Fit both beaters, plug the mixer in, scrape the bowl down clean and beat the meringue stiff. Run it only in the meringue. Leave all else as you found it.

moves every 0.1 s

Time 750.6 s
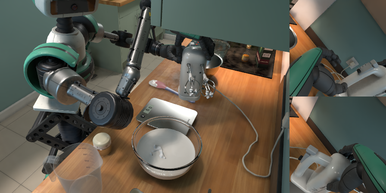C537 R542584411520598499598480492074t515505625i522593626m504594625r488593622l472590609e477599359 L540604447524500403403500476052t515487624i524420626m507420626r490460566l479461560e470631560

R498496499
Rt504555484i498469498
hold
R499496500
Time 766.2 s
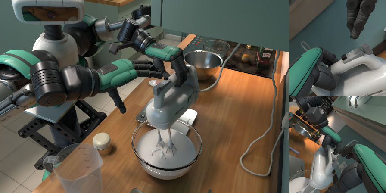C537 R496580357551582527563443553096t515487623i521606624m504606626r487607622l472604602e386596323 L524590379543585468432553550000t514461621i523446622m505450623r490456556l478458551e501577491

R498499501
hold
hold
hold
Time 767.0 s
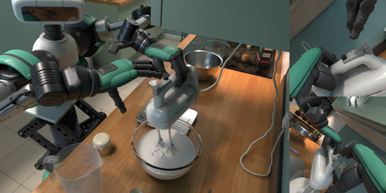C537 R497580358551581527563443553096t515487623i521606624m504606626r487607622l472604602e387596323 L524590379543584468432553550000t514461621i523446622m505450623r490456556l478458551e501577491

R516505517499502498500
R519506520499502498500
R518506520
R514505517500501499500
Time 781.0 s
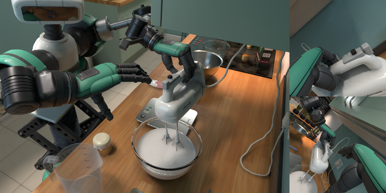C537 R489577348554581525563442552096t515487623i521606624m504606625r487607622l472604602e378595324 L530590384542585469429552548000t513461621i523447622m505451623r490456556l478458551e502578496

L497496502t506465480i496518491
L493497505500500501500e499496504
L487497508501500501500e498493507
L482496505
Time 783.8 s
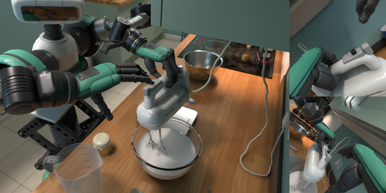C537 R489577348554581525563442552096t515487623i521606624m504606625r487607622l472604602e378595324 L517590377541586470429551549000t513461621i523447622m505451623r490456556l478458551e499574487

L504496484
L511496491
L515497498
L518497507
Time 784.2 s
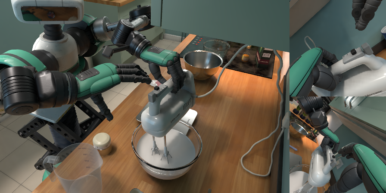C537 R489577348554581525563442552096t515487623i521606624m504606625r487607622l472604602e378595324 L521590371541586470429550549000t513461621i523447622m505451623r490456556l478458551e499575482

L519496514
L518495520e504500519
L513496523e504500523
L507496525e504502525
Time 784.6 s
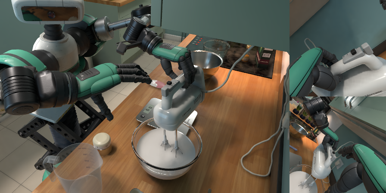C537 R489577348554581525563442552096t515487623i521606624m504606625r487607622l472604602e378595324 L529590379541586470429551549000t513461621i523447622m505451623r490456556l478458551e501577490

L500496523e503502522
L493496518e501500516
L486497512e500498512
L481497504e499497501
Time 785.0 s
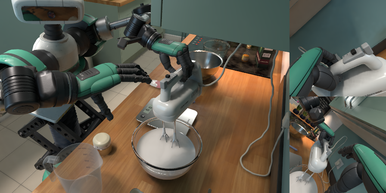C537 R489577348554581525563442552096t515487623i521606624m504606625r487607622l472604602e378595324 L528590386541586470429551549000t513461621i523447622m505451623r490456556l478458551e502577497

L478494497e498495493
L477497488e497494485
L479496482e496493480
L484496479e496496477
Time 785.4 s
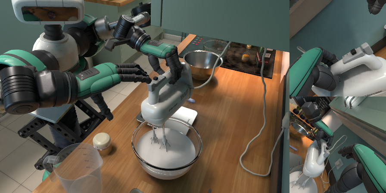C537 R489577348554581525563442552096t515487623i521606624m504606625r487607622l472604602e378595324 L519590382541586470429551549000t513461621i523447622m505451623r490456556l478458551e500575492

L489496478e495496477
L497497480
L504496483
L511496490
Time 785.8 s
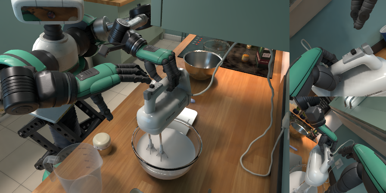C537 R489577348554581525563442552096t515487623i521606624m504606625r487607622l472604602e378595324 L518590373541586470429551549000t513461621i523447622m505451623r490456556l478458551e498574483

L515496498
L518497507
L519496514
L517496520e505503520
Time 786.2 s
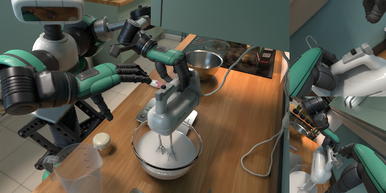C537 R489577348554581525563442552096t515487623i521606624m504606625r487607622l472604602e378595324 L526590374541586470429551549000t513461621i523447622m505451623r490456556l478458551e500576485

L513496524e504500524
L507497525t508465480m499512492e503499524
L501495523
L493496518
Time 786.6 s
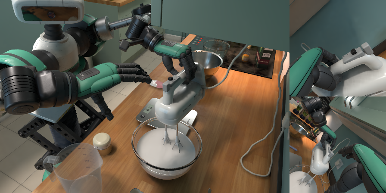C537 R489577348554581525563442552096t515487623i521606624m504606625r487607622l472604602e378595324 L530590384541586470429551549000t514461621i523447622m507451622r490457556l478458551e501577495

L486496513
L481497504
L478496496
L477496488
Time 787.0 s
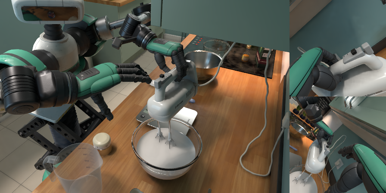C537 R489577348554581525563442552096t515487623i521606624m504606625r487607622l472604602e378595324 L524590386541586470429551549000t514461621i523447622m507451622r490457556l478458551e501576496

L479496483
L484496479e495493478
L489496477
L497496479
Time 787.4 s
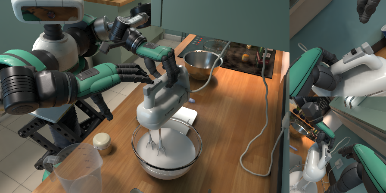C537 R489577348554581525563442552096t515487623i521606624m504606625r487607622l472604602e378595324 L517590377541586470429551549000t515461621i523447622m507451622r490457556l478458551e499574487

L503497483
L511497491
L516496498
L519496507
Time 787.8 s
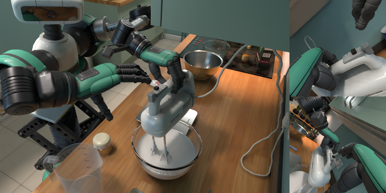C537 R489577348554581525563442552096t515487623i521606624m504606625r487607622l472604602e378595324 L521590371541586471429550549000t515461621i523447622m507451622r490457556l478458551e499575482

L519496514
L517496520e505502522
L513496524e504500525
L507496525e503499525
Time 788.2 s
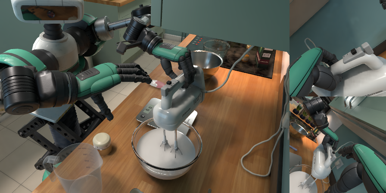C537 R489577348554580525563442552096t515487623i521606624m504606625r487607622l472604602e378595324 L530590379541586470429551549000t515461621i523447622m507451622r490457556l478458551e501576490

L500497523
L493495518
L486497512
L481496504
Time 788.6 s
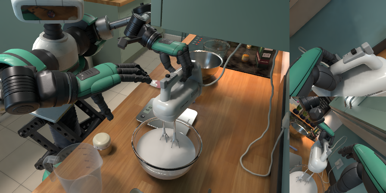C537 R489577348554581525563442552096t515487623i521606624m504606625r487607622l472604602e378595325 L528590386541586470429551549000t515461621i523447622m507451622r490457556l478458551e501577498

L478496497
L477496488
L479496482
L484496478e495494476
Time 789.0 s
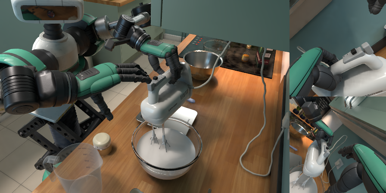C537 R489577348554581525563442552096t515487623i521606624m504606625r487607622l472604602e378595324 L519590382541586470429551549000t515461621i523447622m507451622r490457556l478458551e501575492

L488497479e495495479
L493496487e496496486
hold
hold
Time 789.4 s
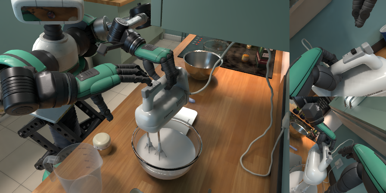C537 R489577347554581525563442552096t515487623i521606624m504606625r487607622l472604602e378595324 L516590376541586471429551549000t515461621i523447622m507451622r490457556l478458551e499574486

hold
hold
hold
hold
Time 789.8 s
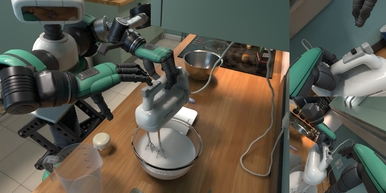C537 R489577348554581525563442552096t515487623i521606624m504606625r487607622l472604602e378595324 L516590376541586470429551549000t515461621i523447622m507451622r490457556l478458551e499574486

hold
L499496500
L502496494500499500500
L505496489500498500500
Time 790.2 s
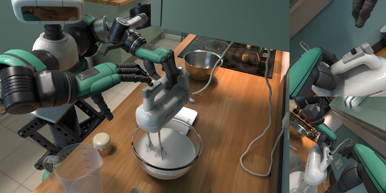C537 R489577348554581525563442552096t515487623i521606624m504606625r487607622l472604602e378595324 L517590375541586471429551549000t515461621i523447622m507451622r490457556l478458551e499574484

L510497490
L515497497m498513492
L519496507
L520495514
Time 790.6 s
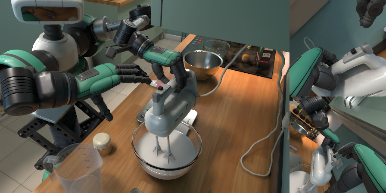C537 R489577347554581525563442552096t515487623i521606624m504606625r487607622l472604602e378595324 L524590373542586472428550548000t515461621i523447622m506451622r490457556l478458551e499575483

L517496520m499511494e504500519
L513496524
L506496525
L500495523m498513492
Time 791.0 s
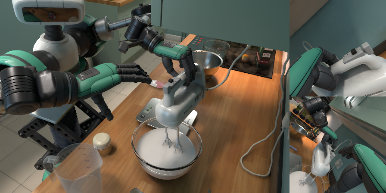C537 R489577348554581525563442552096t515487623i521606624m504606625r487607622l472604602e379596324 L530590382542586471428551548000t515461621i523447622m507451623r490457556l478458551e501576492

L492496518
L486496512
L481496504i496518491m499511493
L479496496
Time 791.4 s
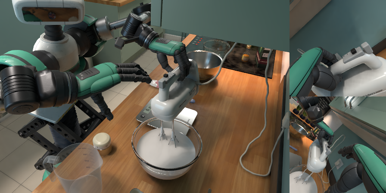C537 R489577348554581525563442552096t515487623i521606624m504606625r487607622l472604602e379596324 L526590387542586471428551548000t515461621i523447622m505451623r490457556l478458551e501576497

L478496488e497494485
L478497482i496516492e495491480
L483496479
L489497478
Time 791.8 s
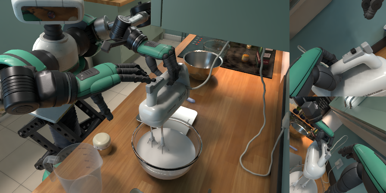C537 R489577348554581525563442552096t515487623i521606624m504606625r487607622l472604602e378595324 L518590380542586472428551548000t515461621i521446622m506451622r490457556l478458551e499574489

L497496480i498520489
L504496483
L511497490
L515496498i498519490
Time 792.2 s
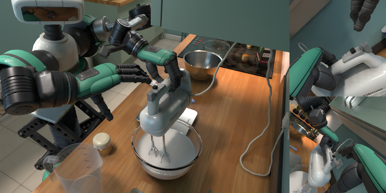C537 R489577348554581525563442552096t515487623i521606624m504606625r487607622l472604602e378595324 L519590372542586472428550548000t515461621i522447621m506451622r490457556l478458551e498574482

L518496507
L520496514e504501515
L517496520e505502520
L513496524e505502524
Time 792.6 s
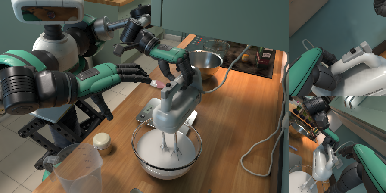C537 R489577348554581525563442552096t515487623i521606624m504606625r487607622l472604602e378595324 L528590376542586472428551548000t515461621i521447622m506451622r490457556l478458551e500576487

L506496525e504502523
L500496523e502499523
L493497518
L487495512
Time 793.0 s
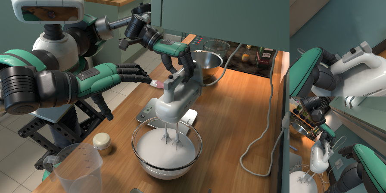C537 R489577348554581525563442552096t515487623i521606624m504606625r487607622l472604602e378595324 L530590386542586471428551548000t515461621i521447622m506451622r490457556l478458551e501576496

L481496504t506465480i498518491m499511493
L478496496
L477496488
L478496482
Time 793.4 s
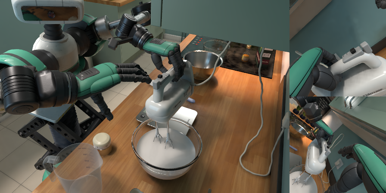C537 R489577348554581525563442552096t515487623i521606624m504606625r487607622l472604602e378595324 L521590385542586471428551548000t514461621i522447622m505451622r490457556l478458551e501575494

L484497479
L490497478t506465480m500510494
L497496480e495497480
L503496483e495496485
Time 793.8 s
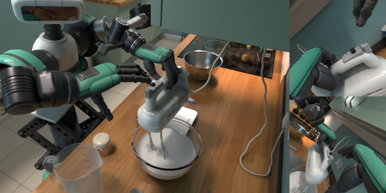C537 R489577348554581525563442552096t515487623i521606624m504606625r487607622l472604602e378595324 L517590375542586472428550548000t514461621i522447622m504451622r490457556l478458551e499574484

L510496490m501507496
L515497498
L519496507
L520496514
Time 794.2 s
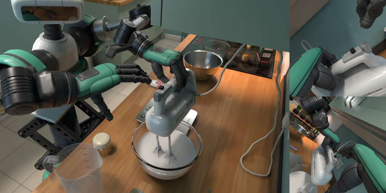C537 R489577348554581525563442552096t515487623i521606624m504606625r487607622l472604602e378595324 L524590373542586472428550548000t514461621i522447622m504451623r490456556l478458551e499575483

L517496520
L513496524
L506496525t505465480m501509495e503499524
L500496523
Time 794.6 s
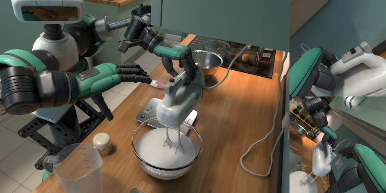C537 R489577348554581525563442552096t515487623i521606624m504606625r487607622l472604602e378595324 L530590382542586471428551548000t514461621i522447622m503451623r490456556l478458551e501576492

L493496518
L487495512m503506496
L481496504
L478496496m502508495
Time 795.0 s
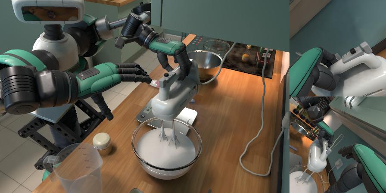C537 R489577348554581525563442552096t515487623i521606624m504606625r487607622l472604602e378595324 L526590387542586471428551548000t514461621i522447622m505450623r490456556l478458551e501576497

L477496488m500511493
L478496482
L483497479e495494477
L489497478e494494477
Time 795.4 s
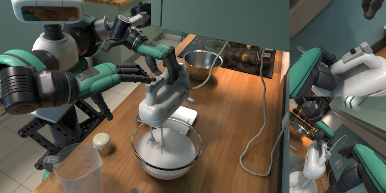C537 R489577348554581525563442552096t515487623i521606624m504606625r487607622l472604602e378595324 L517590380542586472428551548000t514461621i522447622m505451622r490456556l478458551e500574489

L497496480e495497480
L504496483e496499484
L511496490
L515497498
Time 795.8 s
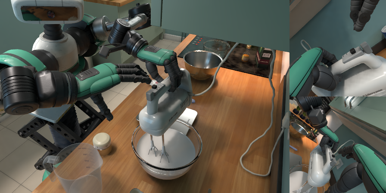C537 R489577348554581525563442552096t515487623i521606624m504606625r487607622l472604602e378595324 L519590372542586472428550548000t514461621i522447622m505451622r490456556l478458551e498573482

L519496507
L520496514
L517496520
L513496524
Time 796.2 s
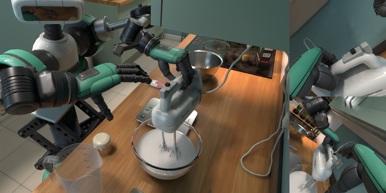C537 R489577348554581525563442552096t515487623i521606624m504606625r487607622l472604602e378595324 L528590376542586472428551548000t514461621i522447622m505451622r490456556l478458551e500576487

L506496525e503499523
L500496523
L492496518
L487496512
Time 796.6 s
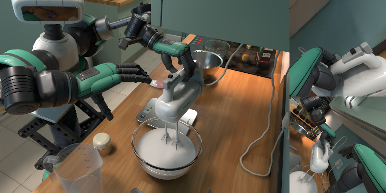C537 R489577348554581525563442552096t515487623i521606624m504606625r487607622l472604602e378595324 L529590386542586471428551548000t514461621i522447622m505451622r490456556l478458551e501576496

L481496504
L478496497
L477496488
L479496482e496494479
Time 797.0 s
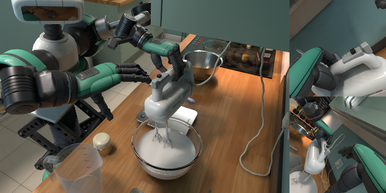C537 R489577348554581525563442552096t515487623i521606624m504606625r487607622l472604602e378595324 L521590385542586471428551548000t514461621i522447622m505451622r490456556l478458551e501575494

L484496478e495494477
L489497478e494494477
L497497480
L504496484
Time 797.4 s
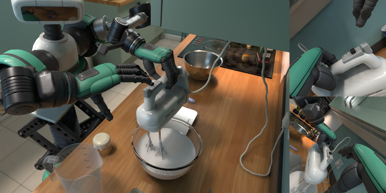C537 R489577348554581525563442552096t515487623i521606624m504606625r487607622l472604602e378595324 L517590375542586472428550548000t514461621i522447622m505451622r490456556l478458551e498573484

L511496491
L515496497
L518496506
L519496514
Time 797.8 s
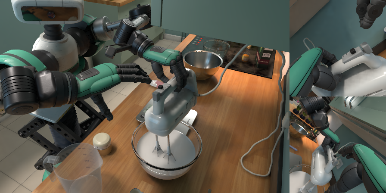C537 R489577348554581525563442552096t515487623i521606624m504606625r487607622l472604602e378595324 L523590373542586472428550548000t514461621i522447622m505451622r490456556l478458551e499575483

L517496520e505502520
L513496522t505465481i498517492e504500522
L506496515
L501496506
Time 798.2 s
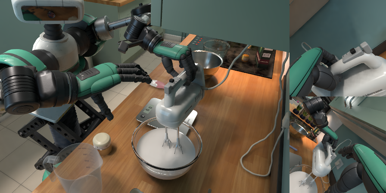C537 R489577348554581525563442552096t515487623i521606624m504606625r487607622l472604602e378595324 L530590380542586472428551548000t513461621i520446622m505451622r490456556l478458551e500575491

Lt505465480i499520490
L498496500
hold
Li498519490
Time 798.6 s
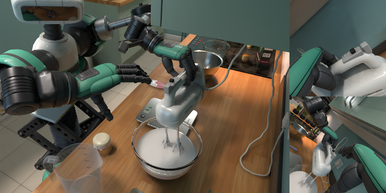C537 R489577348554581525563442552096t515487623i521606624m504606625r487607622l472604602e378595324 L530590380542586472428551548000t513460621i521447622m505451622r490456556l478458551e500575491

hold
Li498518491
Li497516492
L498496504
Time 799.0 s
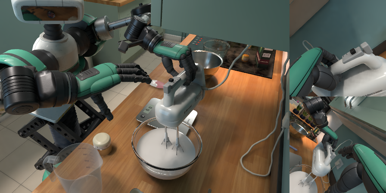C537 R489577348554581525563442552096t515487623i521606624m504606625r487607622l472604602e378595324 L530590380542586472428551548000t513460621i522447622m505451622r490456556l478458551e500575491

L498497513500502500500
L497497519500503500500i496514493m500511493
L492496518
L485496511
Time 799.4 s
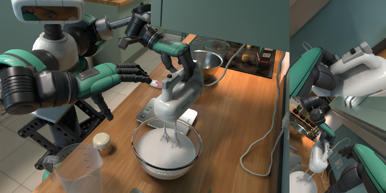C537 R489577348554581525563442552096t515487623i521606624m504606625r487607622l472604602e378595324 L529590386541586471430551550000t513460621i520446622m504451622r490456556l478458551e501576497

L479497501i499521490m501510495
L477497493i500522488m501509495
L477496486i500521489m502508496e496492483
L480496481i498517491m503507496e495491480
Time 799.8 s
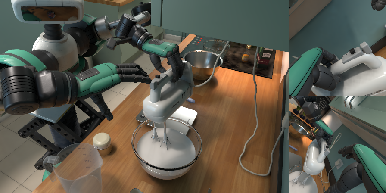C537 R489577348554581525563442552096t515487623i521606624m504606625r487607622l472604602e378595324 L520590384541586471430551550000t513461621i522448621m505451623r490456556l478458551e500575494

L485496478i497515493m500511493e495495475
L492496478m498514490e495497476
L499497481e496499482
L506497486i495509496m497515490e497500486
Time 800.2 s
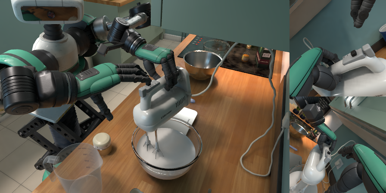C537 R489577348554581525563442552096t515487623i521606624m504606625r487607622l472604602e378595324 L517590374541586471430550550000t513461621i527449621m506451623r490456556l478458551e498573484

L512496493t506465480i495507497m498514491e499501494
L517495500i495509496m499513492e501502500
L519496509i496515493e503502509
L519496516
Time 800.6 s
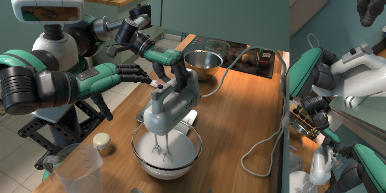C537 R489577348554581525563442552096t515487623i521606624m504606625r487607622l472604602e378595324 L524590373541586471430550550000t513460621i524446622m505450623r490456556l478458551e499574484

L516497522
L511496524
L505496524
L498496522m500512493
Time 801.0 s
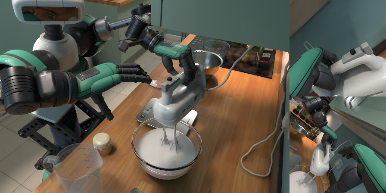C537 R489577348554581525563442552096t515487623i521606624m504606625r487607622l472604602e378595324 L530590382541586471430551550000t513460621i524447622m505450623r490456556l478458551e501576494

L491496517
L485496510e499496508
L480496501e498494499
L477496494e497493490
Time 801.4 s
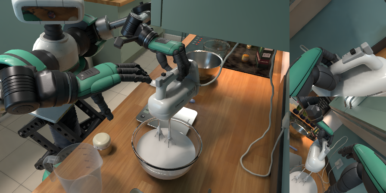C537 R489577348554581525563442552096t515487623i521606624m504606625r487607622l472604602e378595324 L525590387542586471430551550000t513460621i524447622m504450623r490456556l478458551e501576497

L477497486e497494484
L480498481e496495477
L486496478e495495475
L492496478e495497476
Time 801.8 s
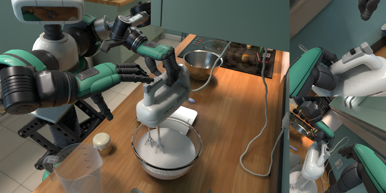C537 R489577348554581525563442552096t515487623i521606624m504606625r487607622l472604602e378595324 L517590379541586471430550550000t513460621i524447622m504450623r490456556l478458551e499573489

L499496481e496499481
L505496486e497500486
L512496493e499501494
L517496500t507466480i495516492m501511493e501502501
